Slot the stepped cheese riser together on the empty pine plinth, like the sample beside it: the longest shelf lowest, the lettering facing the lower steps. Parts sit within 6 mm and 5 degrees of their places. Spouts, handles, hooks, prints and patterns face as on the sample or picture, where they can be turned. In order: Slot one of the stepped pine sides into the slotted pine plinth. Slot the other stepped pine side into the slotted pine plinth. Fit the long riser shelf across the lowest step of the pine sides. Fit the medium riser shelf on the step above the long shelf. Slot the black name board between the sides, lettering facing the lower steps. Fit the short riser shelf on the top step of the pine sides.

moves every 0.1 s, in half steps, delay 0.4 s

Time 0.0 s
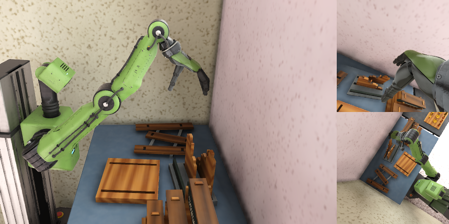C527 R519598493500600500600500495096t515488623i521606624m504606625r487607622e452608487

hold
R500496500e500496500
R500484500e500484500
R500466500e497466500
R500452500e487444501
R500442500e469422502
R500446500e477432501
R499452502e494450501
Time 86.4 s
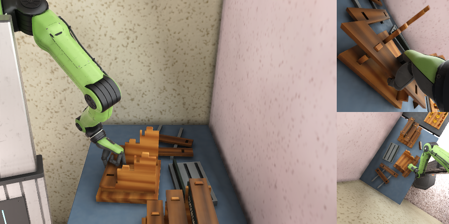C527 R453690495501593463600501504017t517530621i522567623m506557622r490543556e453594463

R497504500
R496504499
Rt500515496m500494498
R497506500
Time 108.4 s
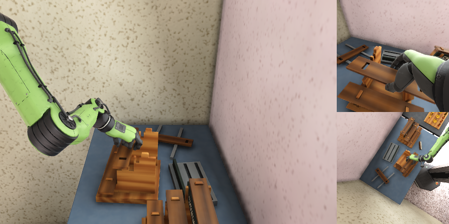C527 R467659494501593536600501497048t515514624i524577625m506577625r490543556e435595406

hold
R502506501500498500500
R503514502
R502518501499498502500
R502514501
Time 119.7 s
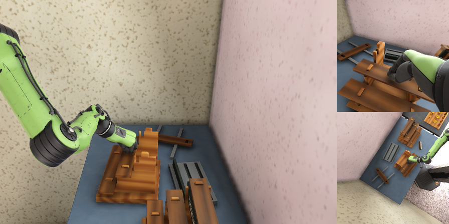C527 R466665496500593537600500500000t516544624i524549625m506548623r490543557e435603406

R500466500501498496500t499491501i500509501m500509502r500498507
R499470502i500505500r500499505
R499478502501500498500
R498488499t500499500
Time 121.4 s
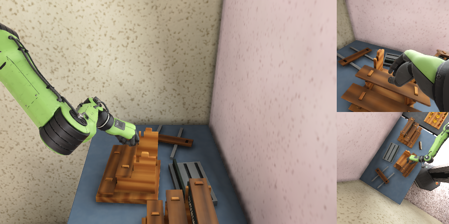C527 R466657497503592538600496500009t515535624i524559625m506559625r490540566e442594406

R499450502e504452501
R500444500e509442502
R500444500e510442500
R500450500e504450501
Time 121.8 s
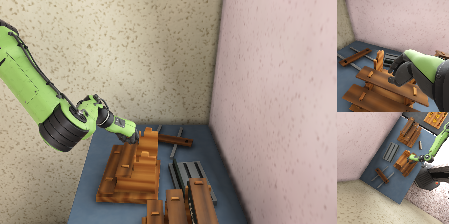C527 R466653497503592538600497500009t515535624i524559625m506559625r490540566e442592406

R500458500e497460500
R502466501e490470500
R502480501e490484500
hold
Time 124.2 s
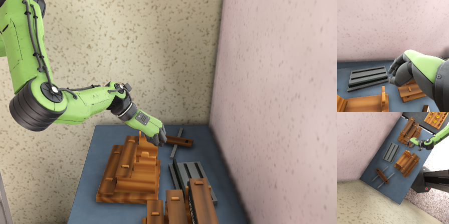C527 R495636465520592533590497456009t515535624i524559625m506559625r490540566e433573396

hold
R499498502
hold
hold
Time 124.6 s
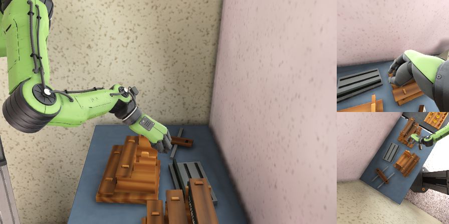C527 R499636458523592531585497448009t515535624i524559625m506559625r490540566e430573394

R505502504500498500500t500498500i499502500m500502500 B500500500
R507504508498496499500t500489500i499511500m500511500
R512514514496492499500t500487500i500513500m500513500
R517526520493486500500
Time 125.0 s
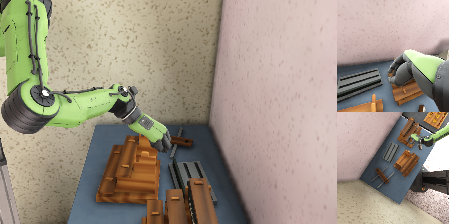C527 R498636458523592531585496448009t515535624i524559625m506559625r490540566e430574394

R524538528490482500500
R531546535487480501500
R535552543486476502500
R536554546483474503500
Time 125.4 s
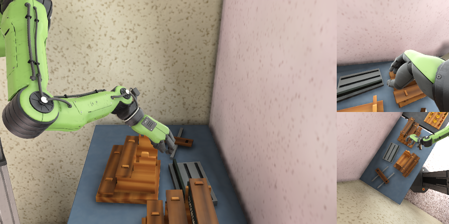C527 R501638460522593530587495452031t515524624i524570625m506570625r490540566e428578396

R534558548482474504500
R533562549481472506500
R532568551480470507500
R530570554480470507500
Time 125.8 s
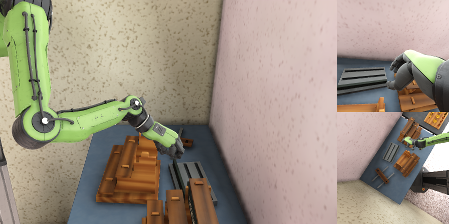C527 R507649468516596524594493467036t515522624i524572625m506572625r490540566e424594409

R525572553482468507500
R523572549484468505500
R518564540485472504500
R512554531488476503500
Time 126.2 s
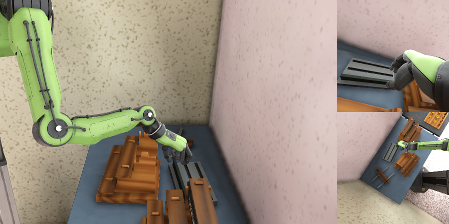C527 R514663478507599512599495488036t515521624i524572625m506572625r490540566e425607429

R506540522492484501500
R503524512496490499500
R501510506498494499500
R499504502
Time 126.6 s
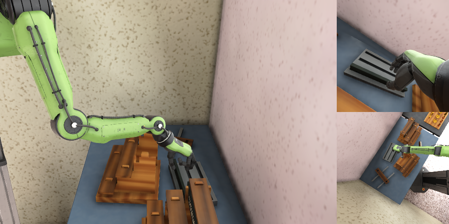C527 R518678488501600501599498510036t515521624i524572625m506572625r490540566e430611446

hold
hold
R500510500
R498520499500502503500
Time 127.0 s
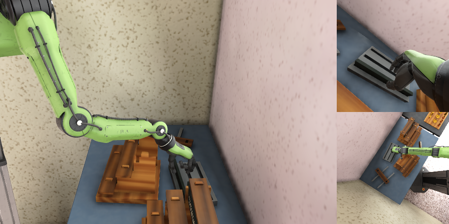C527 R519682490501600498598499518036t515521624i524572625m506572625r490540566e433612452

R498528499
R500528500502500501500
R500526500
R498520499
R500512500
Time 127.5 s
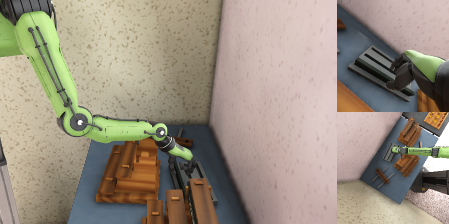C527 R518685490500600499599500517036t515521624i524572625m506572625r490540566e433612453

hold
hold
hold
hold
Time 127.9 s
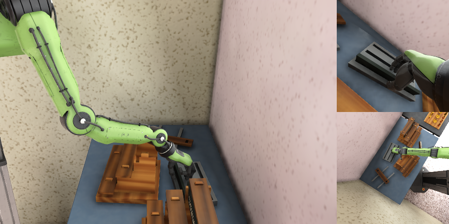C527 R518690490500600499599500517036t515521624i524572625m506572625r490540566e434612455

hold
R497500500
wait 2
R500500500
hold
Rt500504500i500496500m500496500
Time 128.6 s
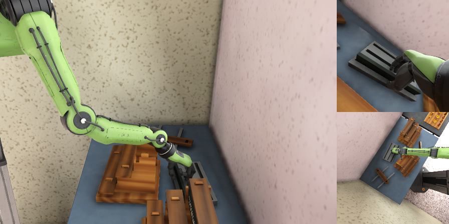C527 R518691490500600499598501517036t515521624i524572625m506572625r490540566e435612455

Rm500495500
Rt500504500i500496500m500495500
Rt500503500i500496500m500495500
Rt500503500i500496500m500495500
Rt500503500i500495500m500495500
Rt500503500i500495500m500495500
Rt500503500i500495500m500495500
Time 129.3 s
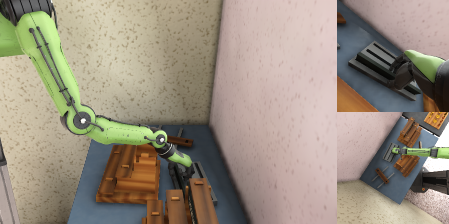C527 R518691490500600499599501517028t515525624i524568625m506568625r490540566e435612455

Rt500504500i500495500m500495500
Rt500504500i500495500m500495500
Rt500504500i500495500m500494500
Rt500504500i500495500m500499499
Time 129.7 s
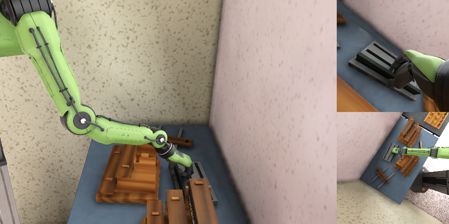C527 R518691490500600499599501517018t515529624i524562625m506561625r490540566e435612455

Rt500503499i499498499m500497498
Rt501512496i498495497m499494496r500501498
Rt502520493i497491496m499490495r500500497
Rt503522492i498490496m499489495r500500497
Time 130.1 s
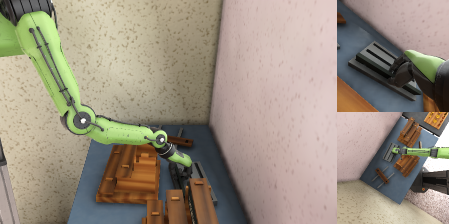C527 R518691490500600500598500517009t515532624i524557626m506556626r490540566e435612455

Ri498489496r500500497
Rr500500497
Rt502521492m499489495r500500497
Rr500500497
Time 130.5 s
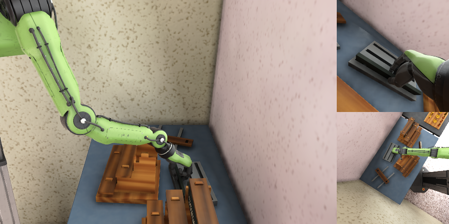C527 R518691490500600499599500517007t515534624i523555625m506555625r490541564e435612455

hold
R498498499r500501497
R498492499
R498484499
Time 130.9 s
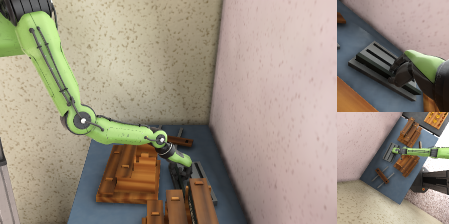C527 R518691490500600499598500517006t515534624i524555625m506555625r490540561e435612455

R498470499498500499500r500501499
R496460495497498498500
R489448485498496493500
R479436477497492488500
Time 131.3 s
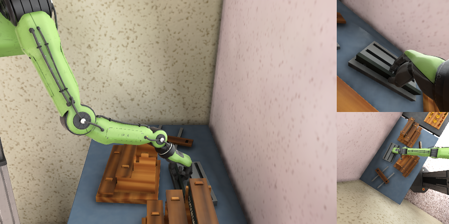C527 R518690490500600499599500517006t515534624i524555625m505555625r490541557e434612455

R466426475495486486500
R458418476495482484500
R447416484496480485500
R440416491495480486500
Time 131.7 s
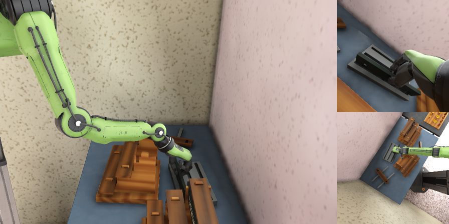C527 R517682488502600498598498519006t515534624i523555625m505555625r490542556e431612450

R434420499497478488500
R429424502498478489500
R425430504499478492500
R421432506500478493500
